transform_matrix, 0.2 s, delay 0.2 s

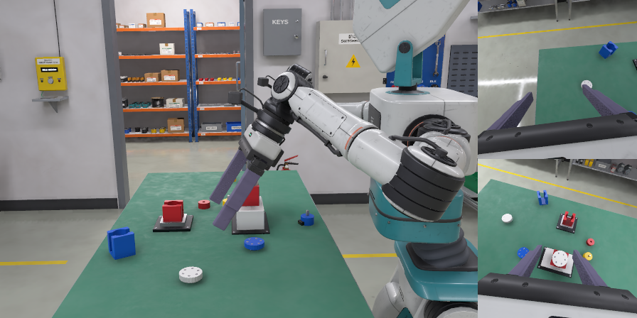R 471 -106 219, 52 17 -84, 30 -95 0, 80. L 472 353 223, 52 14 -84, 25 -97 0, 128. Base. Camera 310 1148 521, 15 -96 -24, -99 -15 -2
right matrix: 0.799 0.302 0.520 0.471 0.253 -0.953 0.165 -0.106 0.546 0.000 -0.838 0.219; gripper: 0.080
left matrix: 0.815 0.251 0.523 0.472 0.212 -0.968 0.135 0.353 0.540 0.000 -0.842 0.223; gripper: 0.128
base: 0.000 0.000 0.000

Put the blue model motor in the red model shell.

right matrix: 0.873 0.163 0.459 0.449 0.109 -0.984 0.141 -0.109 0.475 -0.073 -0.877 0.202; gripper: 0.064
left matrix: 0.815 0.251 0.523 0.472 0.211 -0.968 0.135 0.353 0.540 0.001 -0.841 0.223
